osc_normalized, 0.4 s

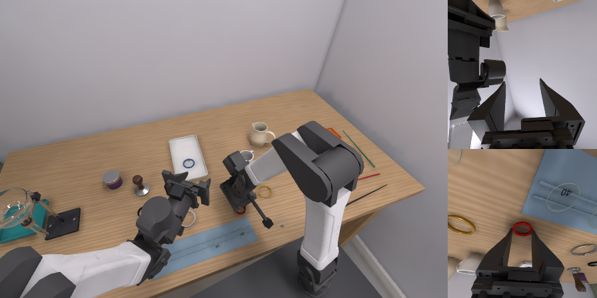R 361 -260 18, 34 4 -94, -12 99 0, 39. L 401 -130 219, 71 -70 3, 70 71 2, 68. Camera 26 -35 747, 62 -30 -73, -43 -90 0

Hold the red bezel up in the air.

[0.197, 0.033, 0.593, 0.024, -0.166, 0.013, 0.00, -0.011, 0.014, -0.097, 0.081, 0.061, 0.000, -0.82]
